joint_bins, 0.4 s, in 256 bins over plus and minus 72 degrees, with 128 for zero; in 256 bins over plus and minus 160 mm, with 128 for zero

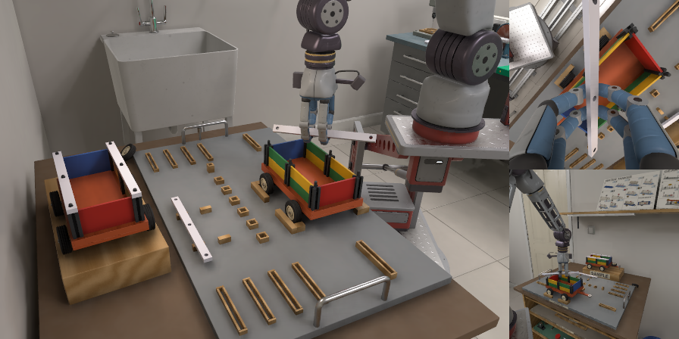R joints 60 16 128 5 37 -49, 496 -345 164, 4 3 -100, 97 -25 3, 2, tips 18 -10 146, 18 9 146, -18 9 145, -18 -9 146. Torso joints 416. Base. Camera 1342 -412 546, -87 -7 -48, -8 100 1

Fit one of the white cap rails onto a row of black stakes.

128 131 123 122 129 85 7 128 128 128 128 129 128 128 129 128 128 128 128 128 128 128 128
